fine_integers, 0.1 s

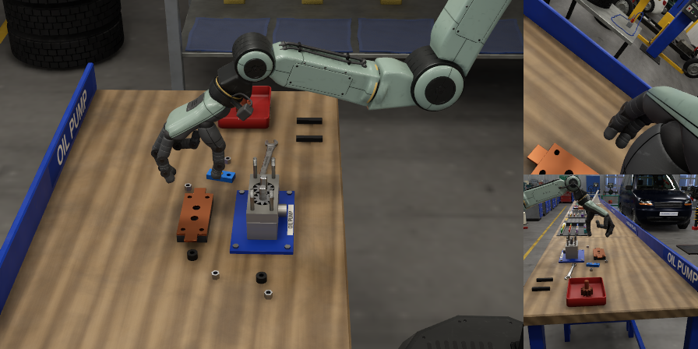R 689 115 940, -2 0 -100, 100 1 -2, 68, tips 19 13 148, 31 99 150, 8 100 150, -13 49 80. Base. Camera 471 1494 1859, 5 -83 -56, -100 -5 -2
68915,11468,93957,-22005,-22264,173,6762,1917,1289,14846,3079,9942,14995,811,9980,14979,-1330,4853,7974,0,0,0

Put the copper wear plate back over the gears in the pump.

68943,11481,90331,-22083,-22313,38,6742,1923,1266,14846,3075,9984,14995,806,9965,14980,-1332,4863,7977,11,0,0
